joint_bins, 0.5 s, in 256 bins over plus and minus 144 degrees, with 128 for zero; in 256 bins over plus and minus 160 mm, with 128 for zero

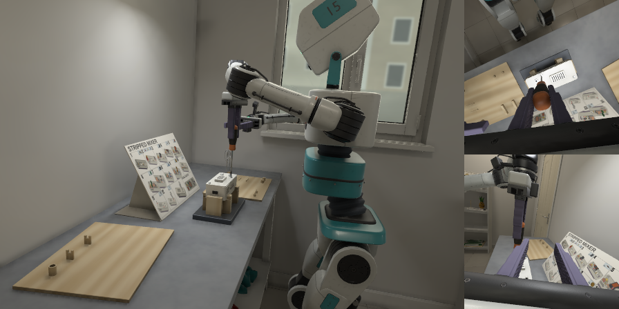R joints 29 83 -38 105 -7 54 -96, 453 -226 329, 30 95 -6, 95 -30 1, 55. L joints 107 -4 -83 72 -75 101 -119, 419 -79 309, -1 1 -100, 30 95 1, 29. Torso joints 373. Base. Camera 167 1175 486, 19 -96 -20, -98 -21 6

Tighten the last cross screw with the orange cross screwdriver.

128 128 128 128 128 128 128 110 131 129 123 128 133 124 181 1 129 128 128 128
